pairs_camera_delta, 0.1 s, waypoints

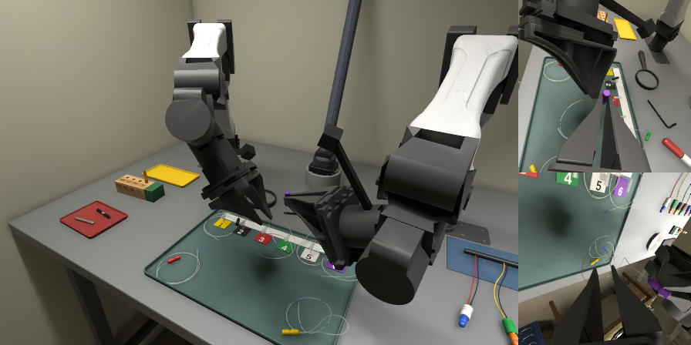R 7 74 503, 53 85 -1, 83 -52 -22, 17. L 51 42 464, -66 10 74, 67 -38 64, 7. Camera 422, -1 -89 -46

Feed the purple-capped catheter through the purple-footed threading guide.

R: position x=+2 y=-1 z=+1 rotation rx=+0.0 ry=-0.2 rz=-0.1 | L: position x=+0 y=+0 z=+1 rotation rx=+0.0 ry=+0.1 rz=+0.0 grip=-4
